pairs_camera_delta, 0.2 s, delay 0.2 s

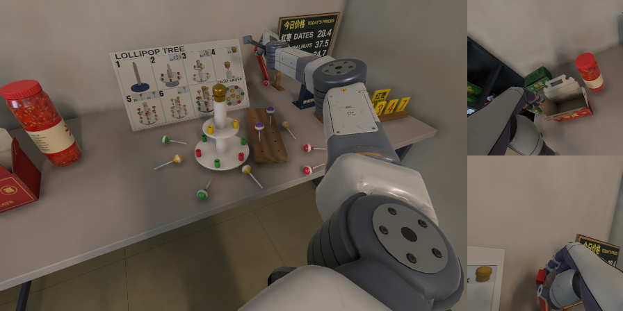R 98 -423 897, -29 -1 96, 30 -95 8, 4, tips 15 35 124, 15 63 125, 7 45 63, -10 43 56, -22 42 51. L -482 -95 233, 0 75 67, 75 44 -50, 96, tips 15 12 123, 21 -106 124, 4 -106 125, -13 -107 122, -28 -104 102. Base. Head -48 42. Camera 477, 0 -75 -66

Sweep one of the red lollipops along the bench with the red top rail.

R: position x=+0 y=-1 z=-2 rotation rx=+0.1 ry=+0.1 rz=-0.1 grip=-4 thumb thumb_x=+5 thumb_y=+38 thumb_z=-20 index index_x=+8 index_y=-38 index_z=-21 middle middle_x=+0 middle_y=+0 middle_z=+0 ring ring_x=+0 ring_y=-1 ring_z=+0 little little_x=+1 little_y=+0 little_z=+0 | L: position x=+0 y=+0 z=+0 | base forward=+0 left=+0 turn_left=+0.0 | head pan=+0.2 tilt=+0.0
